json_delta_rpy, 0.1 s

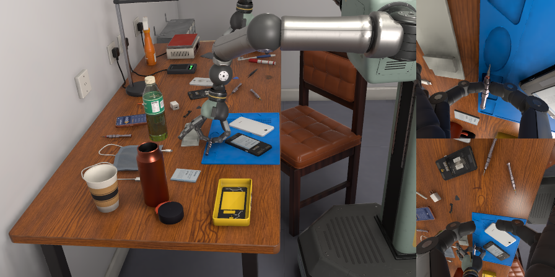R 470 -290 213, 17 0 -99, -99 0 -17, 29, tips 0 -24 129, 23 102 130, 0 22 131, -23 102 129. L 597 32 11, 22 21 -95, -97 14 -20, 5, tips 0 13 130, 23 -98 133, 0 -9 130, -23 -98 133. Base. Camera 542 1340 770, 4 -87 -49, -100 0 -8

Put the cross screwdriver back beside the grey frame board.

{"left": {"position": {"x": 0.0, "y": 0.4, "z": -0.8}, "grip": 0.00}}
